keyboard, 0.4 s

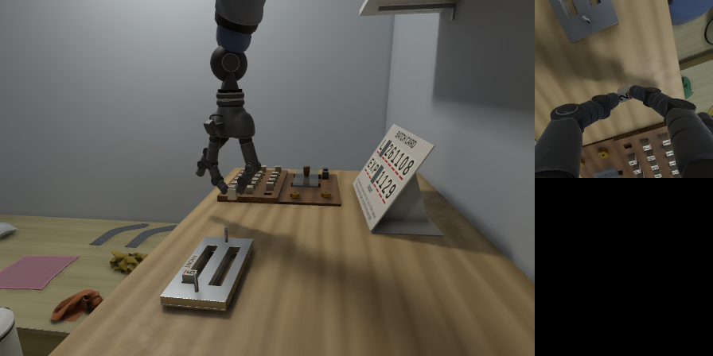R -79 226 748, 0 100 0, -84 0 54, 63, tips 0 -18 176, 15 17 178, -15 118 160. Base. Camera 1122, 0 27 96, 100 1 0

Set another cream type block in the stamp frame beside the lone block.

> a15 r1 s93 x15
